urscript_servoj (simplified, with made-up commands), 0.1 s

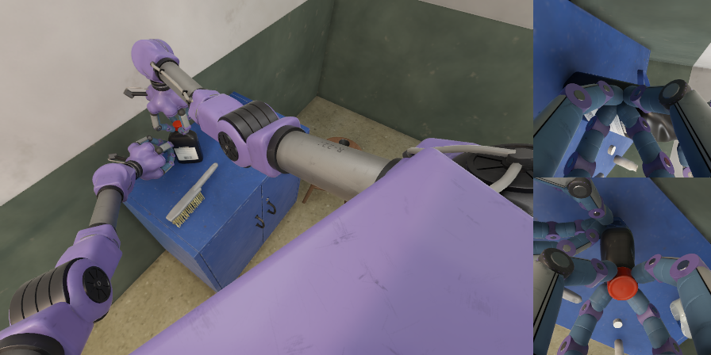R joints 60 -7 30 26 -100 113, 808 -172 192, 13 -1 -99, 23 -97 4, 26, tips 0 -21 174, 22 6 175, -5 25 175, -24 -4 174. L joints 44 -14 23 74 -39 145, 814 -111 109, 57 -69 -44, 74 21 63, 8, tips 0 14 177, 12 1 178, 5 -14 179, -6 -3 176. Camera 77 -41 839, 47 -33 -82, -57 -82 0
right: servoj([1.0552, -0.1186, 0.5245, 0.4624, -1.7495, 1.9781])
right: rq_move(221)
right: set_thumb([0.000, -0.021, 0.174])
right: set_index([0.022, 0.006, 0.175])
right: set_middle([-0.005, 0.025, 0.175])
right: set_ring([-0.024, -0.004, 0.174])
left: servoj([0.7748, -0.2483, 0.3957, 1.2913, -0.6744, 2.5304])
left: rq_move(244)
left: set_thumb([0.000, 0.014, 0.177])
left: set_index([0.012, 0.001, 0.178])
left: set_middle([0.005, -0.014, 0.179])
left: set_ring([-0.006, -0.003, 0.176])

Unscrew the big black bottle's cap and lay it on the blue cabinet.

right: servoj([1.0441, -0.1192, 0.4956, 0.4464, -1.7078, 1.9551])
right: rq_move(240)
right: set_thumb([0.000, -0.002, 0.163])
right: set_index([-0.008, 0.000, 0.154])
right: set_middle([0.000, -0.008, 0.155])
right: set_ring([0.008, 0.000, 0.155])
left: servoj([0.7940, -0.2487, 0.3609, 1.3133, -0.6637, 2.5040])
left: rq_move(255)
left: set_thumb([0.000, 0.013, 0.176])
left: set_index([0.008, -0.001, 0.177])
left: set_middle([0.005, -0.009, 0.176])
left: set_ring([-0.008, -0.002, 0.176])
